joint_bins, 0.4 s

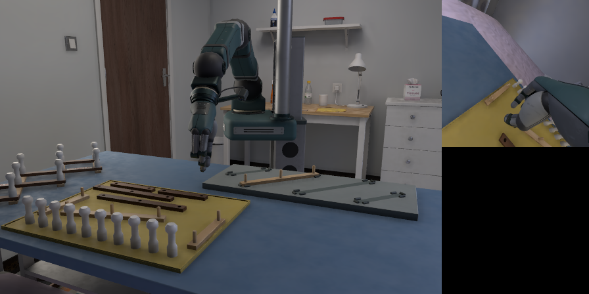R joints -81 51 61 31 0, 167 737 907, 0 0 -100, 16 99 0, 8, tips 15 31 124, 15 63 126, 6 44 74. Torso joints 549. Base. Camera 86 1546 1127, 5 -97 -22, -100 -5 -1

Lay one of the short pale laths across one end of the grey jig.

128 128 128 128 128 20 128 128 128 128 128 128 128 128 128 128 135 128 134
